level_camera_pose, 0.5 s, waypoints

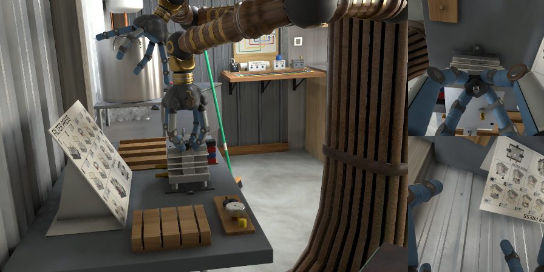R -255 117 1454, -59 77 -24, -14 -39 -91, 150, tips 0 -85 179, 146 0 157, 0 85 179, -146 0 157. L -65 340 1216, 1 100 0, -54 0 -84, 31, tips 0 25 177, 25 -6 178, -4 -26 177, -26 4 178. Base. Camera 484, -1 25 97, 100 4 0
R436529613441577476486461409150t500500500i500500500m500500500r500500500 L484585554501600500446500416031t500500500i500500500m500500500r500500500 B500500500

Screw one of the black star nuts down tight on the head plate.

R436529613441577476486461409149r499500500 L484585554501600500460500408016t499479488i469516480m509528483r532490480
